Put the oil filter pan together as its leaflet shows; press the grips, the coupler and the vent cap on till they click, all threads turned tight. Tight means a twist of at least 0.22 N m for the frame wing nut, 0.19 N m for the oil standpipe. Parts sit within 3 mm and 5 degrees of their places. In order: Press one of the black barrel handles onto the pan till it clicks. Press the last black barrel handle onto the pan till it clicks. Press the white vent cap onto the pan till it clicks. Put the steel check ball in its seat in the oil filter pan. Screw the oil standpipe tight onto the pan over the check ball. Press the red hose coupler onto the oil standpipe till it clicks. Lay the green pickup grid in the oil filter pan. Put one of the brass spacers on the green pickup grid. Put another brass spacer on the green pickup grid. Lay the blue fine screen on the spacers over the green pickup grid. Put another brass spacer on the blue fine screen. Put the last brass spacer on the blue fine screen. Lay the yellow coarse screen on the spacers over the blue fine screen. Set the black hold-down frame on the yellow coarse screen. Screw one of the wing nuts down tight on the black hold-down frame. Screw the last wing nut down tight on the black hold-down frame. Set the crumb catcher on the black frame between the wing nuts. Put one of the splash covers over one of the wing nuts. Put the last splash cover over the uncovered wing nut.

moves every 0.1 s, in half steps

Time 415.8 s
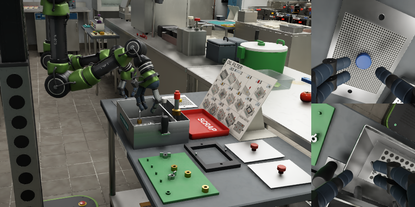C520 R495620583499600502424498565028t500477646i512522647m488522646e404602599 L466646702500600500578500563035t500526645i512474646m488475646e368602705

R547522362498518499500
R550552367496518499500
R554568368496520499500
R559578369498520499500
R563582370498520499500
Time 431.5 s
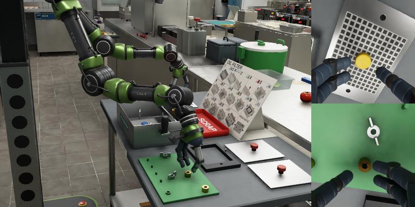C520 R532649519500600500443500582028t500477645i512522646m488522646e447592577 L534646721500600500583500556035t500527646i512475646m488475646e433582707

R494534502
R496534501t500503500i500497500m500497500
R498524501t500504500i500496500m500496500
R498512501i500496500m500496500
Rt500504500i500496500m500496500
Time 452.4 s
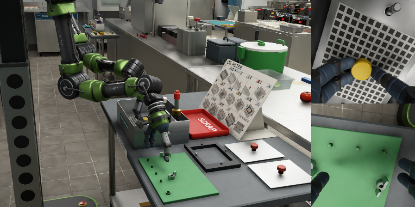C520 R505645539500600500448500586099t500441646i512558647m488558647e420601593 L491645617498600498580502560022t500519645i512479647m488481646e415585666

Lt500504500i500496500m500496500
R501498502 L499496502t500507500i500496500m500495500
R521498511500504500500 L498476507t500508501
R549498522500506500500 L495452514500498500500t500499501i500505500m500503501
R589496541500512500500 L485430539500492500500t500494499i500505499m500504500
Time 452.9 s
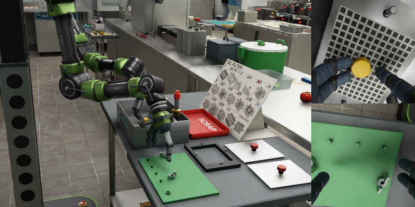C520 R509645540500600500450500587099t500441646i512558647m488558647e423601592 L491642617498600498580502560032t500526645i512476647m488476646e414586667

R621498553500516500500 L477420570500488500500t500498500i500503500m500502500
R645496563500518500500 L467416604500482500500t500497499i500503499m500502499
R654496567500518500500 L458418625500478500500t500492497i500507498m500507498
R654496567499518498500 L451420637502476501500t500499500i500501500m500501500
R645496565499518498500 L446428642502476501500t500494499i500505499m500505499
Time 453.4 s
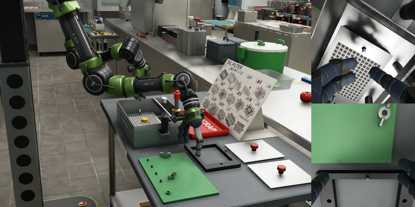C520 R539645553499600500461499592099t500441646i512558647m488558647e448594589 L484624638499600498571502570017t500517643i512483645m488483645e407593679

R617494554499516498500 L441448648502474501500t500502501i500499501m500499501
R585494540499512498500 L439472652502472501500t500495499i500505499m500504499
R547496521 L435496655502472501500t500504502i500497501m500497501
R519496510 L431512656502472501500
L429526655502472501500m500497501
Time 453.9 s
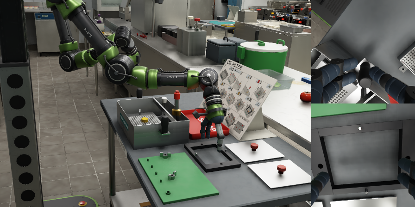C520 R557645561499600500469500595099t500441646i512558647m488558647e466583590 L472619671499600498556502583019t500519645i512483646m488482646e393600694

L426534654502470499500
L425540650502470499500
L425542650502472499500
L423542648502472501500
L421542647504472501500
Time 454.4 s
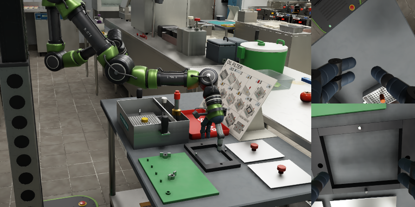C520 R557645561500600500469500595099t500441646i512558647m488558647e466583590 L458626700500600498539502592022t500520646i512481646m488481646e370602704

L418540645504472499500
L416542644504472499500
L413540643502472499500
L411542641502472501500
L409542642502472501500
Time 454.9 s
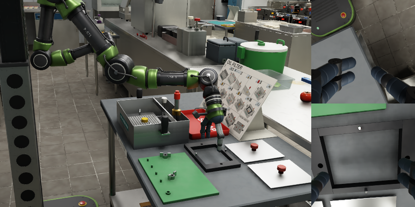C520 R557645561500600500469500595099t500441646i512558647m488558647e466583590 L440635731500600498519502598022t500520646i512481646m488481646e353599698

L408542640504472501500
L409542633504472499500
L411538625504474499500
L423532603504478501500
L442522577504484501500
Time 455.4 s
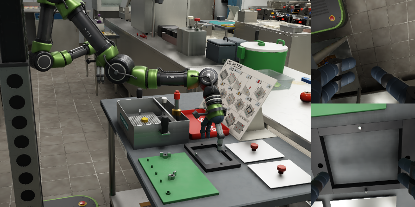C520 R557645561500600500469500595099t500441646i512558647m488558647e466583590 L419644761500600499498501600022t500520646i512481646m488481646e357599686

L466514544
hold
hold
hold
hold
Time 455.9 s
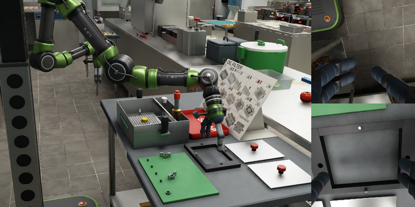C520 R557645561500600500469500595099t500441646i512558647m488558647e466583590 L415645767500600500494500600022t500520646i512481646m488481646e360599685

hold
hold
L498502501
hold
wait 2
R498524501
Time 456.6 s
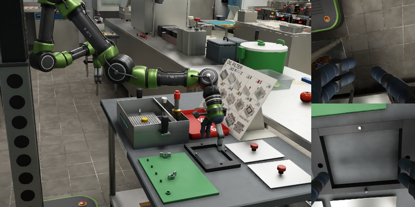C520 R557645561500600500469500595099t500441646i512558647m488558647e466583590 L415646767500600500494500600022t500520646i512481646m488481646e359599685

R498548501
R496566501
R498564501t500495500i500505500m500505500
R498546501t500492500i500507500m500508500
R498524501t500495500i500504500m500504500
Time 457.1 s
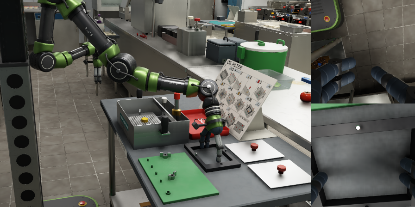C520 R557657561500600500469500595107t500437646i512562647m488562647e468582590 L415646767500600500494500600022t500520646i512481646m488481646e359599685

Rt500490500i500509500m500510500
Rt500489499i500509500m500509500 L498500501
Rt500487498i500509499m500509499
Rt500485496i500510498m500510498
Rt500484495i500511497m500511497
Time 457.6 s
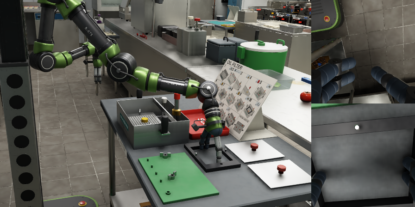C520 R557657561500600500469500595112t500435649i512565649m488565649e468582590 L415646767500600500494500600022t500520646i512481646m488481646e359599685

Rt500479491i500517494m500517494
Rt500473486i500523490m500523490
R499502496500500500500t500472486
R500502492496500499500t500461476i500534481m500534481
R501500487493500498500t500466481i500529485m500529486
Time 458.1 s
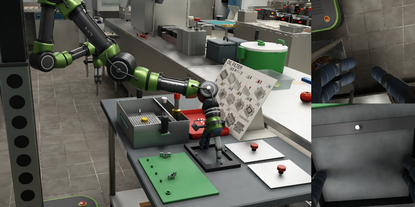C520 R557657561500600499469501595113t500436650i512566649m488566649e468582590 L415646767500600500494500600022t500520646i512481646m488481646e359599685

R502500483491500496500t500455470i500538476m500538477
R504498482488500495500t500460478i500530484m500531484
R503498481486500495500t500451471i500538476m500538476
R503496481484500496500t500442461i500545465m500546465
R502496485t500436454i500553453m500554451
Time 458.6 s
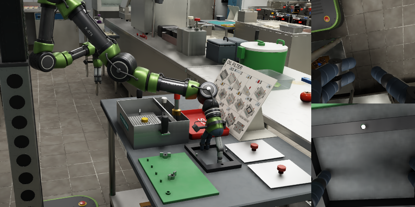C520 R558657557502600495469506595113t500444651i512574646m488574646e468581590 L415646767500600500494500600022t500520646i512481646m488481646e359599685

R500494492t500434451i500554447m500554446
R498474499491502498500i500551446m500551446
R496448501493504498500i500549446m500550445
R499410502495512497500i500548446
R501378502497520497500
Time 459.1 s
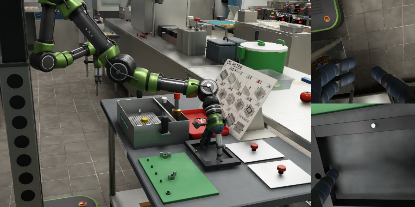C520 R558654556502599490471510595112t500454653i512584642m488584642e467583591 L416646767500600500494500600022t500520646i512481646m488481646e359599685

R501368502499528498500i500545447m500545447
R501378502500532500500
R501414502502536499500
R501456502502540499500
R501510502502540499500
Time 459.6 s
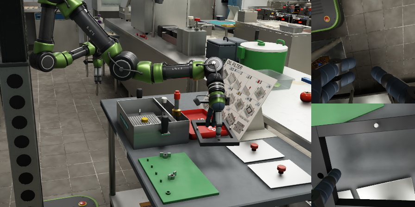C520 R558633556501599488493512599112t500457653i512587640m488587640e471580591 L416646767500600500494500600022t500520646i512481646m488481646e359599685

R500548500502538501500
R498564501502530501500
R497556503502522499500
R497530503
hold
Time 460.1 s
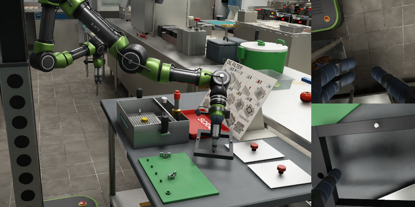C520 R558646556498599489518511598112t500457653i512587640m488587640e479572590 L416646767500600500494500600022t500520646i512481646m488481646e359599685

hold
R497490503502500499500
R497490503
hold
hold
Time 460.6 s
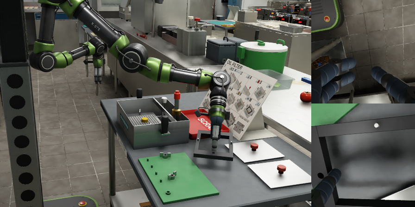C520 R559646556498599489518511598112t500457653i512587640m488587640e479572590 L416646767500600500494500600022t500520646i512481646m488481646e359599685

hold
R496488501
R496482501e502490499 L497492503e503494503
R496468501e504474499 L497478503e503480503
R497448503e502458499 L497460503e503462503
R497432503e500450500 L496444501e503452503
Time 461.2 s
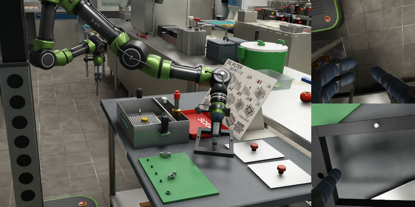C520 R559641556498599489518511598112t500457653i512587640m488587640e479569590 L416641767500600500494500600022t500520646i512481646m488481646e359596685

R497426503e500448500 L496438501e503450503
R496430501e502448499 L496440501e503450503
R496436501e502446499 L496446501e503450503
R496440501e504444499 L497450503e503450503
R497440503e504444499 L497450503e503450503
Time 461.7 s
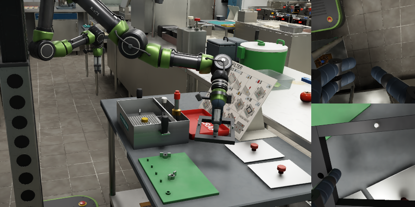C520 R558629556498599489518511598112t500457653i512587640m488587640e478558590 L416629767500600500494500600022t500520646i512481646m488481646e360585685

R497442503e504444499 L497454503e503450503
R497452503e508442500 L496464501e501450502
hold
hold
hold
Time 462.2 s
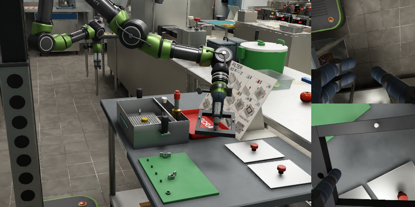C520 R558623556498599489518511598112t500457653i512587640m488587640e479549590 L416623767500600500494500600022t500520646i512481646m488481646e359576685

hold
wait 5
Ri500542449
Ri500542449
Ri500542449
R492484502i500542449
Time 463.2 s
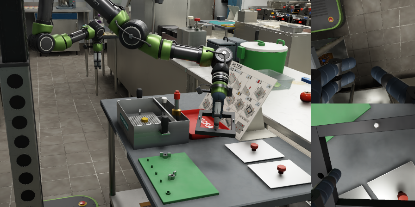C520 R559623556498599489518511598112t500457653i512587640m488587640e479549590 L416623767500600500494500600022t500520646i512481646m488481646e359576685

R472474505500496500500i500542449
R447462510500492500500i500542449
R415448516500488500500i500542449m500542449
R394436521499486498500i500542449m500542449
R382428531499484498500i500542449m500542449
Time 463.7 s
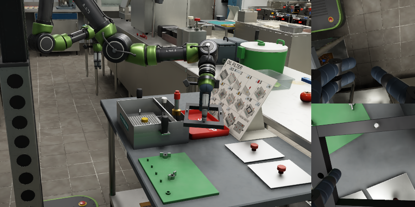C520 R544615558499599488511512599112t500457653i512587640m488587640e463563592 L416623767500600500494500600022t500520646i512481646m488481646e359576685

R378424540500482500500i500542449m500542449
R379422550500480500500i500542449m500542449
R381424558500480500500i500542449m500542449
R384438572498480501500i500542449m500542449
R387456583498478501500i500542449m500542449
